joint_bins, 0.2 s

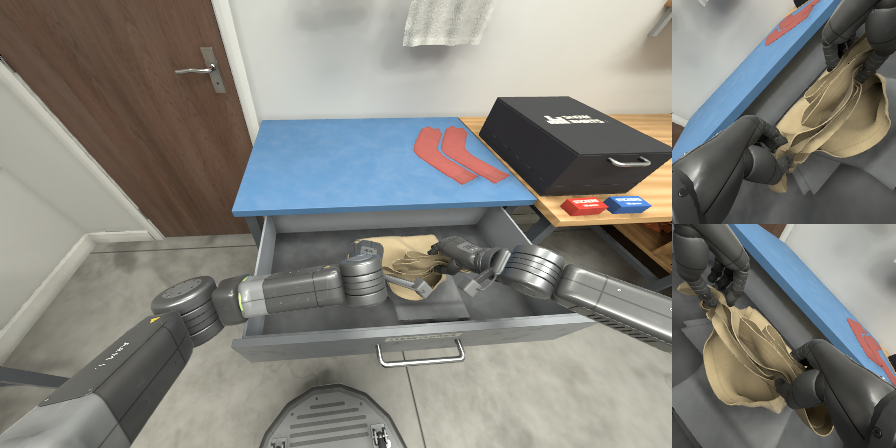R joints 12 82 -25 128 42 -41 40, 425 -314 102, 12 3 -99, 95 28 12, 3, tips 19 45 121, 21 64 126, 3 62 125, -12 57 122, -28 58 109. L joints 63 3 -80 104 14 -90 68, 434 -135 101, 12 -4 -99, -93 34 -12, 0, tips 18 -46 121, 22 -62 126, 3 -61 126, -13 -54 121, -28 -56 109. Torso joints 192. Base. Head -6 40. Camera 151 -12 614, 66 -8 -75, -10 -99 1

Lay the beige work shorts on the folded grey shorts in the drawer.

133 123 124 127 139 115 119 0 128 128 128 128 128 128 128 128 128 128 128 128 128 128 128 126 126 130 124 138 125 125 0 128 128 128 128 128 128 128 128 128 128 128 128 128 128 128 128 128 128 128 128 128
